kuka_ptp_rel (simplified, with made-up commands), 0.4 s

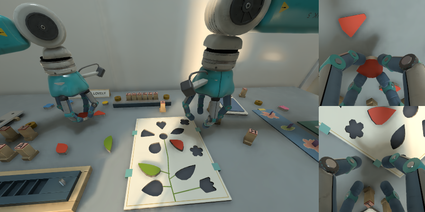R joints 62 48 -66 119 -107 91 -85, 375 -169 72, 1 0 -100, 97 -25 1, 41, tips 0 -27 123, 27 0 123, 0 27 123, -27 0 123. L joints 56 34 -52 92 -116 98 -36, 474 159 50, 0 0 -100, -8 -100 0, 25, tips 0 20 123, 21 0 123, 0 -19 123, -18 0 123. Torso joints 446. Base. Head -10 33. Camera 164 -16 259, 82 -15 -55, -18 -98 0

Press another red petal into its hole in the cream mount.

R: PTP_REL {A1 -1.22, A2 11.64, A3 3.90, A4 -1.12, A5 5.36, A6 -2.13, A7 -11.84}
R: GRIP(46.1)
R: SET_thumb({thumb_x 0.0, thumb_y -1.1, thumb_z -0.1})
L: PTP_REL {A1 3.31, A2 -6.50, A3 -6.29, A4 3.68, A5 0.26, A6 0.07, A7 -17.64}
L: GRIP(10.6)
SET_torso({t1 1.1})
